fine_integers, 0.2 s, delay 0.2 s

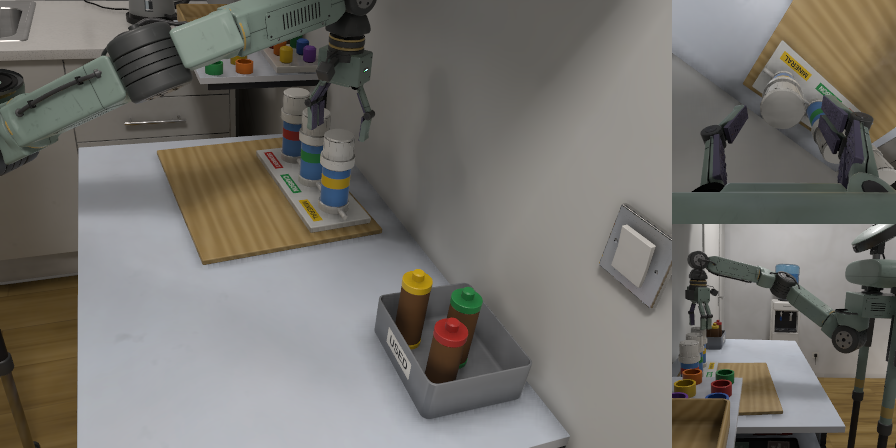R 820 -71 199, 0 0 -100, -67 74 0, 90. Base. Camera 432 -1060 652, 32 79 -53, 94 -33 8
81962,-7136,19890,-11307,29307,-53,9040,0,0,0

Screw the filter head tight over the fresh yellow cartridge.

77100,-6431,24220,-14563,27798,-49,9039,-1,-10,-1
